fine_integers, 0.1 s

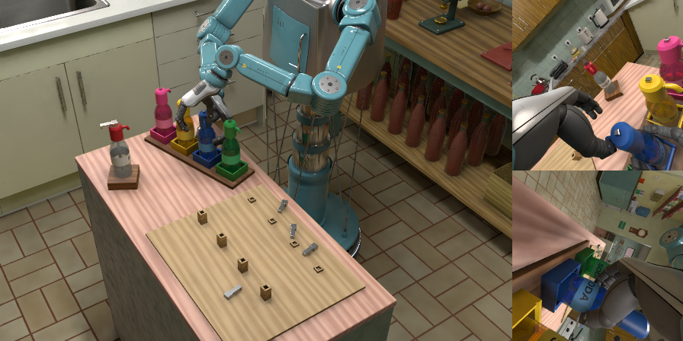R 501 129 972, 82 39 -42, -43 90 0, 48, tips 15 10 124, 21 73 125, 4 72 126. L 550 149 1061, 0 0 -100, -99 14 0, 55, tips 16 -10 124, 24 -80 125, 6 -80 126. Base. Camera 1218 1477 2098, -42 -65 -63, -84 55 0
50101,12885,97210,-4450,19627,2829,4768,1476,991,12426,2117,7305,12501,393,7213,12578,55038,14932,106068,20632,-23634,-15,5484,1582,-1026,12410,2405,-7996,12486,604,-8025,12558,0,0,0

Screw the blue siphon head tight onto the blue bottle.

49901,12859,97204,-4462,19625,2869,3266,1659,3786,11991,2045,5474,12028,430,6157,12223,56571,11785,106068,20626,-23696,38,5319,1432,-1190,12402,2403,-8042,12484,602,-8020,12563,-4,0,0
